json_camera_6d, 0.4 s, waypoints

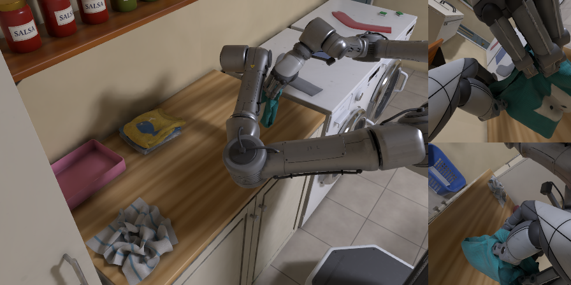R 202 -163 1217, -30 57 76, -66 45 -60, 3, tips 18 45 133, 20 64 135, 7 63 135, -11 59 132. L 120 -210 1271, -10 45 89, -65 65 -41, 1, tips 18 -47 132, 26 -66 136, 7 -64 136, -11 -57 132. Base. Camera 915, 0 -75 -67
{"right": {"position": [0.202, -0.163, 1.217], "rotation": [0.691, 0.681, -0.243, -0.659, 0.454, -0.600], "gripper": 0.003, "thumb": [0.018, 0.045, 0.133], "index": [0.020, 0.064, 0.135], "middle": [0.007, 0.063, 0.135], "ring": [-0.011, 0.059, 0.132]}, "left": {"position": [0.120, -0.210, 1.271], "rotation": [0.757, 0.614, -0.225, -0.646, 0.647, -0.406], "gripper": 0.001, "thumb": [0.018, -0.047, 0.132], "index": [0.026, -0.066, 0.136], "middle": [0.007, -0.064, 0.136], "ring": [-0.011, -0.057, 0.132]}, "base": [0.000, 0.000, 0.000]}

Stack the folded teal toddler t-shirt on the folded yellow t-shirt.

{"right": {"position": [0.203, -0.165, 1.215], "rotation": [0.686, 0.685, -0.245, -0.661, 0.447, -0.603], "gripper": 0.000, "thumb": [0.022, 0.078, 0.116], "index": [0.021, 0.042, 0.126], "middle": [0.006, 0.051, 0.130], "ring": [-0.011, 0.058, 0.132]}, "left": {"position": [0.120, -0.212, 1.268], "rotation": [0.759, 0.614, -0.217, -0.644, 0.658, -0.389], "gripper": 0.000, "thumb": [0.022, -0.078, 0.116], "index": [0.022, -0.041, 0.126], "middle": [0.006, -0.052, 0.130], "ring": [-0.011, -0.056, 0.132]}, "base": [0.000, 0.000, 0.000]}
